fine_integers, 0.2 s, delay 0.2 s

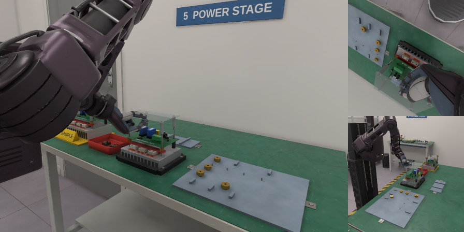R 441 -17 146, 97 -25 6, 5 -2 -100, 0, tips 13 34 104, 20 44 105, 6 44 104, -9 36 47, -18 35 43. Base. Camera -59 -476 324, 80 55 -24, 57 -82 2
44053,-1713,14605,-10449,13437,-14339,0,1325,3362,10406,2019,4404,10460,566,4440,10445,-885,3588,4679,-1829,3493,4305,0,0,0

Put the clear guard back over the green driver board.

43960,-1875,14461,-10448,13437,-14337,2,1517,5208,9612,1751,3604,10080,478,3759,10109,-903,3611,4642,-1772,3411,4372,-1,-1,-3
